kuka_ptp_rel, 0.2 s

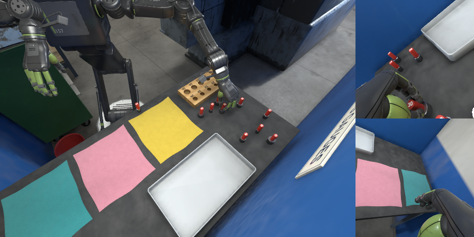R joints 107 12 -87 110 -109 96 -84, 425 46 273, 0 0 -100, 100 0 0, 96, tips 15 -12 123, 21 106 124, 4 106 125, -13 107 122, -28 104 102. L joints 50 86 -69 66 79 -36 25, 427 704 57, 0 0 -100, -81 -59 0, 8, tips 16 -33 124, 23 -55 125, 7 -58 126, -10 -41 57, -22 -40 52. Torso joints 460. Base. Camera 916 457 705, -56 3 -83, 7 100 -1

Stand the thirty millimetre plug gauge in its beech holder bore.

L: PTP_REL {A1 1.90, A2 1.56, A3 2.01, A4 1.72, A5 -0.35, A6 -3.87, A7 -0.66}
L: GRIP(0.0)
L: SET_ring({ring_x 0.1, ring_y -0.8, ring_z -1.3})
L: SET_little({little_x -0.4, little_y -1.0, little_z -1.5})
